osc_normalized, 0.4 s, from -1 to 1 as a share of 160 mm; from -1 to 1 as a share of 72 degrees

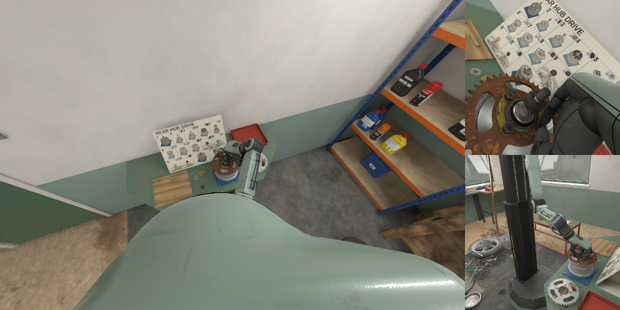R 599 -133 143, 4 2 -100, 82 57 4, 0, tips 22 42 128, 24 69 131, 8 52 81, -13 49 72. Base. Head -14 58. Camera 97 -17 993, 52 -13 -84, -24 -97 0

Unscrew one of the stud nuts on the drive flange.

[0.005, 0.012, 0.006, 0.001, 0.000, 0.307, 1.00, 0.003, 0.013, -0.006, 0.000, -0.006, -0.006, 0.000, 0.007, -0.018, 0.000, 0.005, -0.012, 0.000, 0.000, 0.000, 0.000, 0.000]
